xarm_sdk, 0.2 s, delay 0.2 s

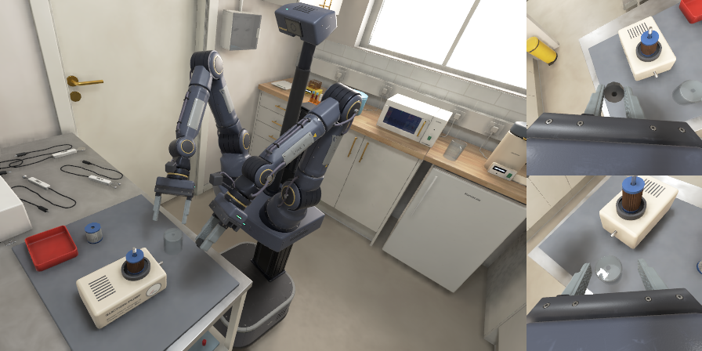R 469 44 123, 45 54 -71, 77 -64 -1, 75. L 471 234 204, 70 6 -71, -23 -92 -31, 31. Base. Camera 750 635 755, -62 -56 -55, -75 64 18
right.set_servo_cartesian([469.5, 44.4, 123.1, -179.6, -44.7, 50.0])
right.set_gripper_position(576)
left.set_servo_cartesian([471.3, 233.5, 203.9, -156.7, -39.3, -29.4])
left.set_gripper_position(238)
base.move(0.0, 0.0, 0.0)

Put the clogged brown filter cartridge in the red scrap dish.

right.set_servo_cartesian([548.2, 87.2, 166.9, -180.0, -42.0, 49.4])
left.set_servo_cartesian([472.1, 234.5, 203.5, -156.8, -39.3, -29.4])
left.set_gripper_position(0)
base.move(-0.2, 0.1, 0.0)
